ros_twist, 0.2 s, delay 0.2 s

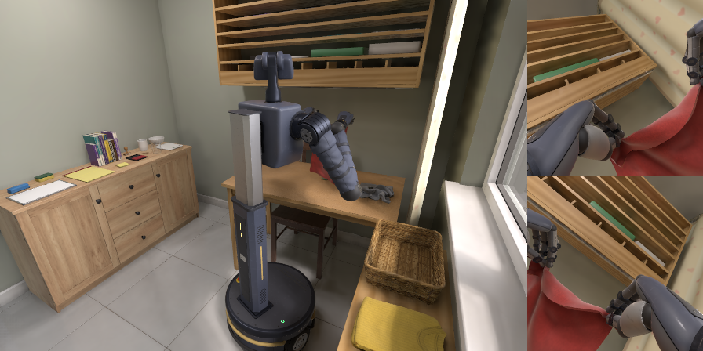R 517 -62 471, 79 32 -53, 49 20 85, 0, tips 14 38 124, 21 50 126, 4 50 127, -13 47 122, -28 49 109. L 528 130 471, 82 -22 -53, -51 14 -85, 0, tips 13 -44 122, 22 -50 125, 3 -55 126, -13 -47 122, -28 -49 109. Base. Camera -761 -918 788, 58 72 -39, 77 -64 -3

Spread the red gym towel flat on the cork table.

right_twist: {linear: {x: 0.000, y: 0.000, z: 0.000}, angular: {x: 0.00, y: 0.00, z: 0.00}}
right_gripper: {position: 0.000}
right_thumb: {thumb_x: 0.000, thumb_y: 0.000, thumb_z: 0.000}
right_index: {index_x: 0.000, index_y: 0.000, index_z: 0.000}
right_middle: {middle_x: 0.000, middle_y: 0.000, middle_z: 0.000}
right_ring: {ring_x: 0.000, ring_y: 0.000, ring_z: 0.000}
right_little: {little_x: 0.000, little_y: 0.000, little_z: 0.000}
left_twist: {linear: {x: 0.000, y: 0.000, z: 0.000}, angular: {x: 0.00, y: 0.00, z: 0.00}}
left_gripper: {position: 0.000}
left_thumb: {thumb_x: 0.000, thumb_y: 0.000, thumb_z: 0.000}
left_index: {index_x: 0.000, index_y: 0.000, index_z: 0.000}
left_middle: {middle_x: 0.000, middle_y: 0.000, middle_z: 0.000}
left_ring: {ring_x: 0.000, ring_y: 0.000, ring_z: 0.000}
left_little: {little_x: 0.000, little_y: 0.000, little_z: 0.000}
cmd_vel: {linear: {x: 0.000, y: 0.000}, angular: {z: 0.00}}
